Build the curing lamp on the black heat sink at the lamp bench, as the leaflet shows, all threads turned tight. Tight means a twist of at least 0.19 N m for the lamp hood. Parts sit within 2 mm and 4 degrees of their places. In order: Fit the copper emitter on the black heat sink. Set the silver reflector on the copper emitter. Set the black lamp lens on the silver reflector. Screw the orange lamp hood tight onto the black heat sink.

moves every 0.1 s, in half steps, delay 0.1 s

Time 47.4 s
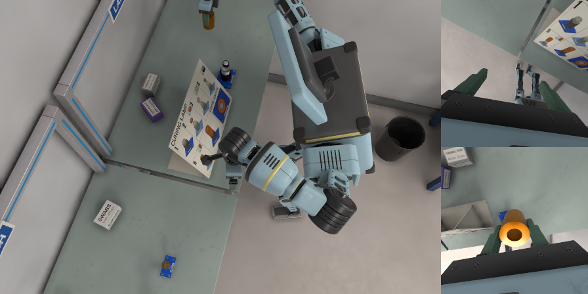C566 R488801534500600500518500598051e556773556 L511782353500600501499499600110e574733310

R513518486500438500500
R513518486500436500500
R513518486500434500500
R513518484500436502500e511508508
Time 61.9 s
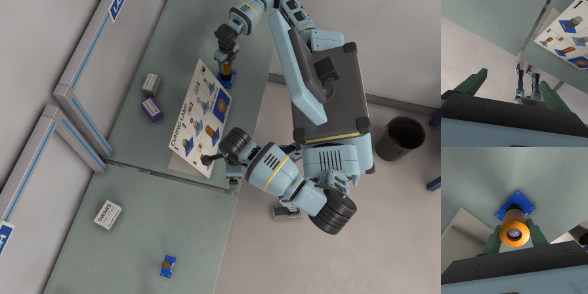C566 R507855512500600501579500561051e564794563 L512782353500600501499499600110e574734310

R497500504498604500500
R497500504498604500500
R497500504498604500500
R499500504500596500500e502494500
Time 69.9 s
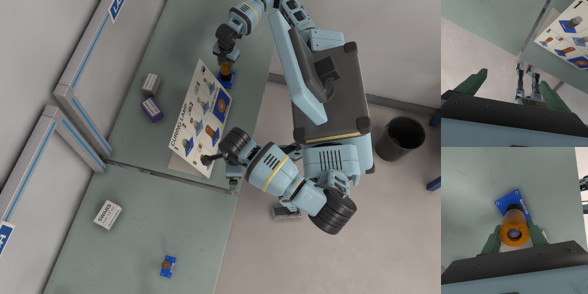C566 R507855512500600500588500452052e564794563 L511782353500600501499499600110e574733310

hold
hold
R500500500500494500500
R500500500500458500500
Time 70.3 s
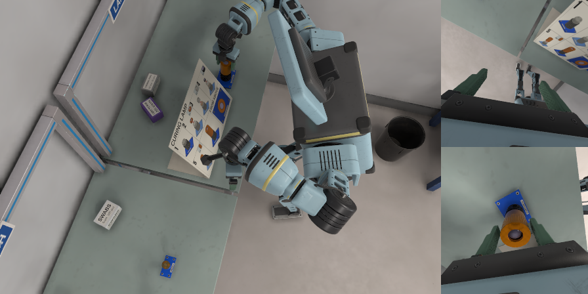C566 R507855513500600500588500453064e564794563 L511782354500600501499499600110e574733310

R500500500500420500500e500494500
R500500500500402500500
R500500500500398502500
R500500500500398502500
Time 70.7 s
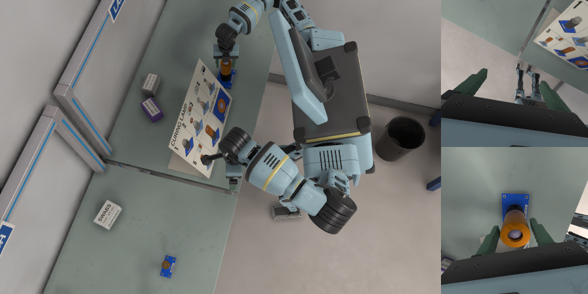C566 R506855513500600500600500502064e564793563 L511782354499600501499499600110e574733310

R500500500500400500500
R500500500502400500500e498494500
R500500500500400502500
R500498500500400502500
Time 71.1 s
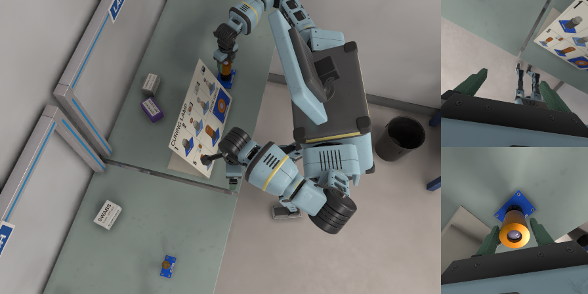C566 R506855513500600500563500577064e564794563 L511782354500600500499500600110e574733310

R500500500500400500500
R500500500500398500500
R500500500500398502500e502496500
R500500500500400502500
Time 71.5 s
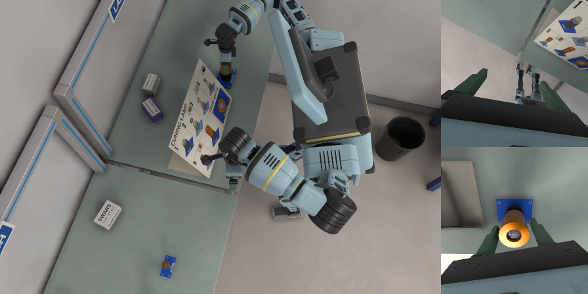C566 R507855513500600500492500600064e564794563 L511782354500600501499499600110e574733310

R500500500502400500500
R500502500502400500500
R500500500500400502500
R500500500500400500500e500496500
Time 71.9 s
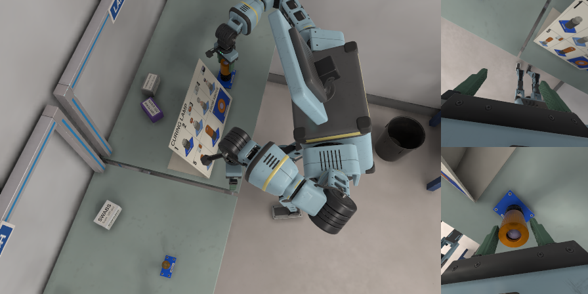C566 R506855513500600501432500573064e564794563 L511782353500600501499499600110e574733310

R500500500500398500500
R500500500500398500500
R500500500500400500500
R500500500500400500500e502496502
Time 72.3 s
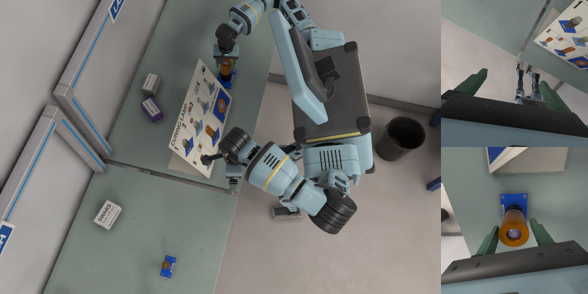C566 R507855513500600500400500495064e564794563 L511782353500600501499499600110e574733310

R500500500500400500500
R500498500500400502500
R500498500500398502500
R500502500500398500500e500496500
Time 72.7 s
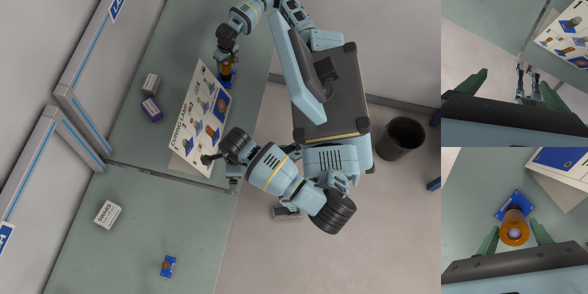C566 R507855513500600500425500434064e564794563 L511782353499600501499499600110e574734310

R500502500500406500500
R500500500500442500500
hold
hold
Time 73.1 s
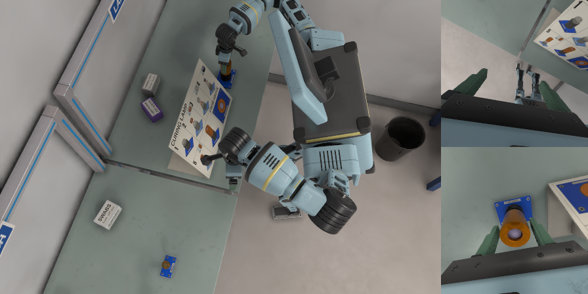C566 R507855513500600500480500402064e564794563 L511782353500600500499499600110e574733310

hold
R500500500500500500481
hold
hold
R500500502
